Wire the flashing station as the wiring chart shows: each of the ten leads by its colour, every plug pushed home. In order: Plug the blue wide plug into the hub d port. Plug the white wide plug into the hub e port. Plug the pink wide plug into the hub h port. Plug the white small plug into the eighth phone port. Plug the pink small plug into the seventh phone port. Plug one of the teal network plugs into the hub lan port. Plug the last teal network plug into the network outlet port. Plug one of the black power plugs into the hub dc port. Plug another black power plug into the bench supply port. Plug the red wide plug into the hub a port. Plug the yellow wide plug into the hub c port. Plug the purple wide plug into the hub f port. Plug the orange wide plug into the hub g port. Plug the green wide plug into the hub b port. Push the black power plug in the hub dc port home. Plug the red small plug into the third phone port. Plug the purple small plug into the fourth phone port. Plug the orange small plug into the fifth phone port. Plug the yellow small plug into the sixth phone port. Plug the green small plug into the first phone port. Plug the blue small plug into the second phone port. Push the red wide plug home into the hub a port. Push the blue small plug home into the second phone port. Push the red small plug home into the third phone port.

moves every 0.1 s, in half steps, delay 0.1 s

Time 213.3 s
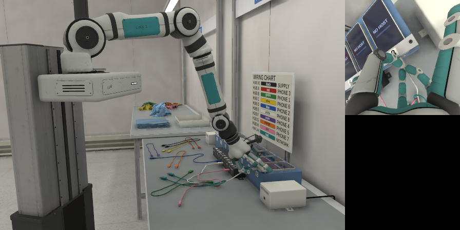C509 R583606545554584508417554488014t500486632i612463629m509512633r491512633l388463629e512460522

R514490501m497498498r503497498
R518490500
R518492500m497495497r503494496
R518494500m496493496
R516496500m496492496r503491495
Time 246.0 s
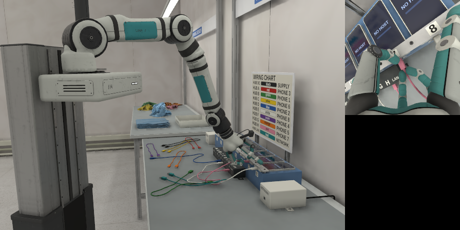C509 R580605568554584507417554489022t500476633i612464630m509513628r491514628l387463629e505463534

R494480499m500503500r499504501
R494472497m501503501r499504501
R485470495m503503504r497503503
R477468494m504503505r496502504
R471470495m504502504
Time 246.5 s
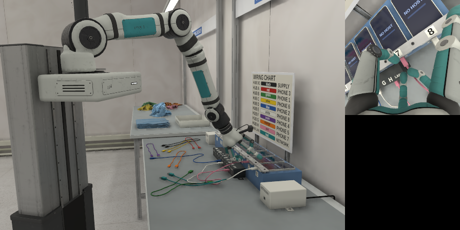C509 R579599568554584507417555489029t500475633i612464630m511518628r489520629l387463629e504458534

R471472495
R479482494
hold
Rr499500500
hold
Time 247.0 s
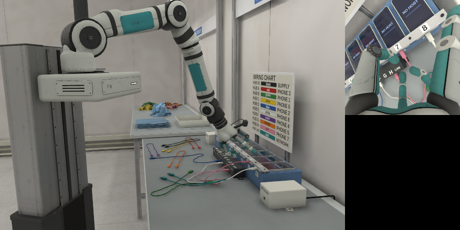C509 R574594567554584507417555488033t500475633i612464630m515520632r486520632l387463629e502451534

R500500498t500502500i501499499m499499500r501498500
R508514499t500502499l500500501
R516528500t500504497i499500501m498498498r502497498l504501503
R518532500t500501500i501500499m499500500r500499500l500500501
R516532498t500500501m500500501l500500499
